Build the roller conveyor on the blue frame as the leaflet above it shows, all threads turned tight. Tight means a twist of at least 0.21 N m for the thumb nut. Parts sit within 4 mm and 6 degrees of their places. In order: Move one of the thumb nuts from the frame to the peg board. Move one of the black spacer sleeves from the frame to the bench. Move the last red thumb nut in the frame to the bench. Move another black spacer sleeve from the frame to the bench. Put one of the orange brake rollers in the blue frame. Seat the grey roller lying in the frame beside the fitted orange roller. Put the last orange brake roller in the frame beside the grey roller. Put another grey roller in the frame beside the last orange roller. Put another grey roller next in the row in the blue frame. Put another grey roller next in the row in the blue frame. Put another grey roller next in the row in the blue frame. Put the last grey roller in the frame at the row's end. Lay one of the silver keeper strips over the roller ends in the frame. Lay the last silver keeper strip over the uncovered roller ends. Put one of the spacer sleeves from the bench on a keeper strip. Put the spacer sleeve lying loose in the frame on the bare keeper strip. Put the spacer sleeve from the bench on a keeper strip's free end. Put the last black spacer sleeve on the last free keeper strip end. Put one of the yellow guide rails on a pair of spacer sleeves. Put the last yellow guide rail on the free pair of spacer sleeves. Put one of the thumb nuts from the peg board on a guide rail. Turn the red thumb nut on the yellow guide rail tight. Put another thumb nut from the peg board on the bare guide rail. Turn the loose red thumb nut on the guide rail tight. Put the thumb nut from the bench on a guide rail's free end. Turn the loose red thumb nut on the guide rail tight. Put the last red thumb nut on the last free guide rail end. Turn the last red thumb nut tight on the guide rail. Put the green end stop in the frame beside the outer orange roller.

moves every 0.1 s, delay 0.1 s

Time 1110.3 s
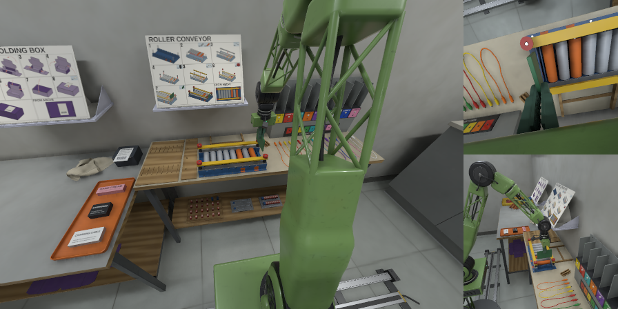C542 R540627410500600501401500487005e540482329

R500505499
hold
hold
hold
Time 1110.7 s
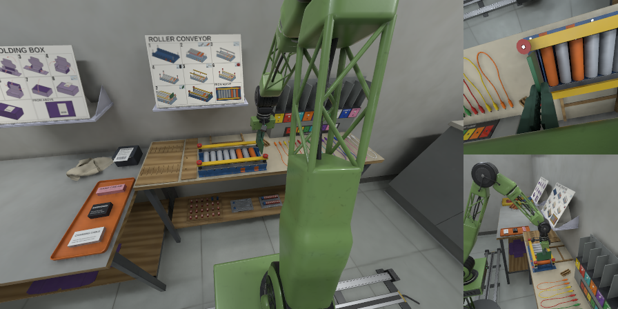C542 R539629410500600500401500488005e540482330

hold
hold
R499504500
R499509500
R499515500500501500500
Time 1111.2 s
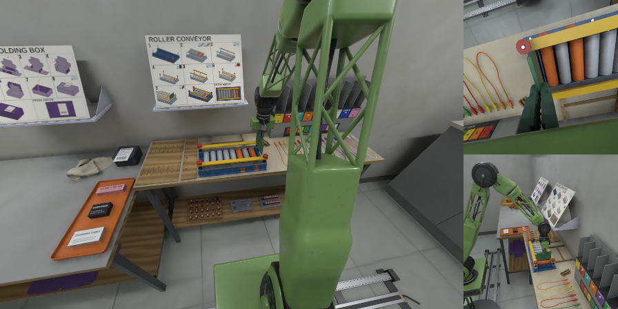C542 R539631410500600500401500488005e540483332

R500519500
R500521500
R500521500
R500516500
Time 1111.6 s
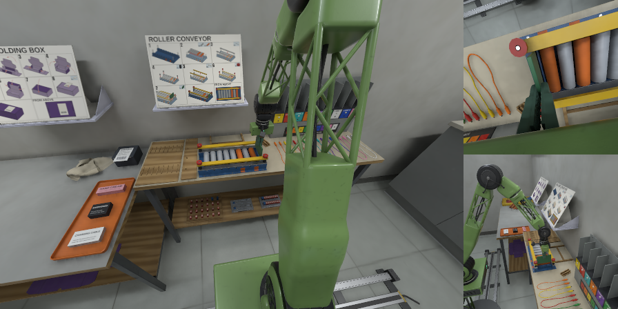C542 R539640410500600500401500489005e540486338

R500511500
R500505500
hold
hold
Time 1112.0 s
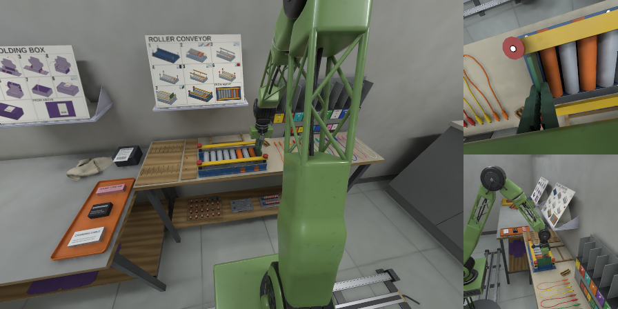C542 R539643410500600500401500489005e540487341

hold
R500501500
R500502500
R500505500
R501506500
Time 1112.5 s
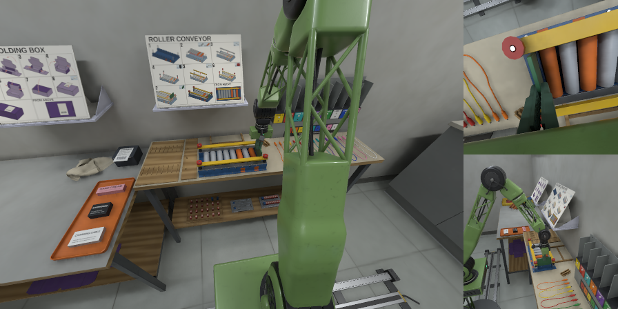C542 R539644410500600500401500489005e540488341

R501504500
R500502499
hold
hold
